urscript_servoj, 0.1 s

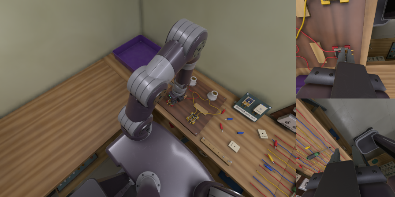R joints 70 19 11 110 0 40 46, 187 -530 172, 0 0 -100, -90 43 0, 40. L joints 0 24 28 117 -2 11 -103, 357 187 43, 0 1 -100, -97 26 0, 8. Torso joints 700. Base. Camera -13 45 743, 34 34 -88, 71 -70 0
servoj([1.2133, 0.3325, 0.1873, 1.9175, -0.0078, 0.7014, 0.8105]) # right
rq_move(147) # right
servoj([-0.0081, 0.4118, 0.4899, 2.0462, -0.0264, 0.1895, -1.8003]) # left
rq_move(233) # left
set_torso([0.700])
set_base([0.000, 0.000, 0.0000])

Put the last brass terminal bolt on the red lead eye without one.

servoj([-0.0108, 0.4213, 0.4967, 2.0420, -0.0284, 0.1775, -1.7955]) # left
rq_move(238) # left
set_base([0.000, 0.000, 0.0001])
